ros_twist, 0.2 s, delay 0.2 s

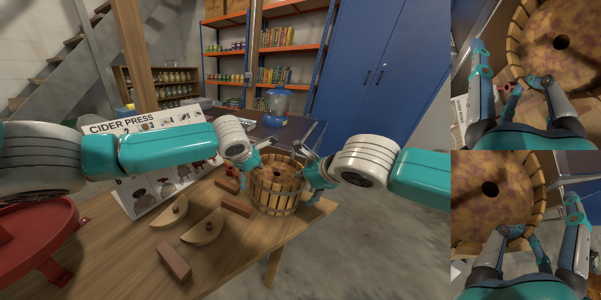R 577 -107 837, 70 13 -70, 19 -98 0, 2, tips 0 -9 123, 76 0 121, 0 6 122, -75 0 122. L 589 54 843, 66 -21 -72, -31 -95 -1, 2, tips 0 7 122, 81 0 120, 0 -8 123, -81 0 120. Base. Head 16 28. Camera 166 25 1120, 85 24 -47, 28 -96 0

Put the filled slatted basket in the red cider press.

right_twist: {linear: {x: -0.002, y: -0.001, z: 0.058}, angular: {x: 0.00, y: 0.00, z: 0.00}}
right_gripper: {position: 0.000}
right_thumb: {thumb_x: 0.000, thumb_y: 0.000, thumb_z: 0.000}
right_index: {index_x: 0.000, index_y: 0.000, index_z: 0.000}
right_middle: {middle_x: 0.000, middle_y: 0.000, middle_z: 0.000}
right_ring: {ring_x: 0.000, ring_y: 0.000, ring_z: 0.000}
left_twist: {linear: {x: -0.002, y: -0.002, z: 0.052}, angular: {x: 0.00, y: 0.00, z: 0.00}}
left_gripper: {position: 0.000}
left_thumb: {thumb_x: 0.000, thumb_y: 0.000, thumb_z: 0.000}
left_index: {index_x: 0.000, index_y: 0.000, index_z: 0.000}
left_middle: {middle_x: 0.000, middle_y: 0.000, middle_z: 0.000}
left_ring: {ring_x: 0.000, ring_y: 0.000, ring_z: 0.000}
cmd_vel: {linear: {x: 0.000, y: 0.000}, angular: {z: 0.00}}
head: {pan: 0.00, tilt: 0.00}
